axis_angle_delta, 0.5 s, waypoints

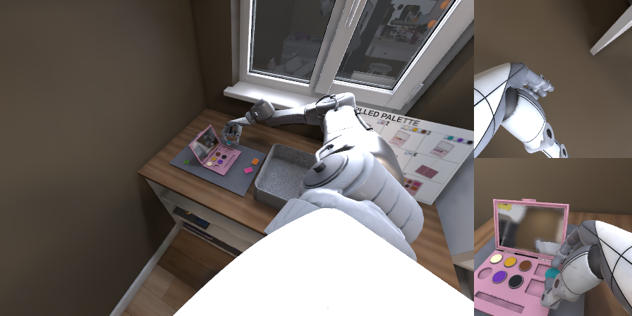R 588 -462 858, -18 58 -79, 95 30 1, 9, tips 17 33 122, 18 68 124, 7 48 70, -11 45 63. L 450 424 1299, 89 -39 -23, -35 -92 18, 104, tips 9 10 133, 25 -112 135, 6 -113 135, -11 -113 131. Base. Head -44 48. Camera 109 -56 1450, 48 -46 -75, -69 -72 0

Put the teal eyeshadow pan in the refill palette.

right position: -4.2 9.7 0.8; rotation: 0.02 0.04 1.00 15.7; gripper: 0.0; thumb: 0.0 0.8 -0.2; index: 0.1 -0.8 -0.3; middle: 0.0 0.1 -0.2; ring: 0.0 0.1 -0.1
left position: 0.1 0.1 0.0
base: 0.0 0.0 0.0
head: 0.1 0.0
